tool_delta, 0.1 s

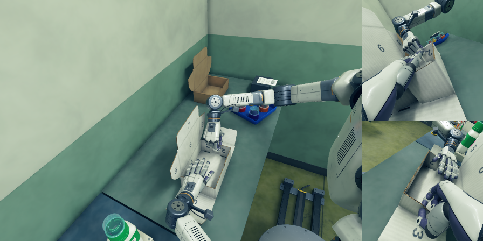R 114 739 652, 23 97 -11, -43 0 -90, 0, tips 18 36 106, 19 51 107, 7 45 62, -10 43 56, -22 41 51. L 24 772 483, 32 84 44, -23 52 -82, 28, tips 55 -104 74, 26 -141 100, 4 -154 102, -18 -145 97, -40 -123 85. Base. Camera 1564, -6 64 76, 100 9 0

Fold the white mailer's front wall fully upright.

R498499502500500500504t500494501i499505500m500499501r500499500l500500500 L499507513500502500501t498499501i500497496m500500500r500500500l499501501 B500500500
